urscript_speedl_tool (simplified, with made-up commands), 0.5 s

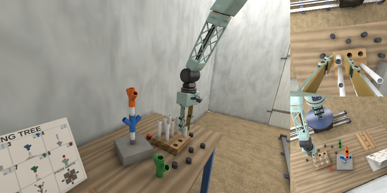R 264 425 786, 0 100 0, -83 0 -56, 46. Camera 534, 0 27 96, 100 -1 0

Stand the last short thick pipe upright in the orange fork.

speedl(in_tool([0.000, 0.000, 0.000, 0.00, 0.00, 0.00]), a=5)
rq_move(246)
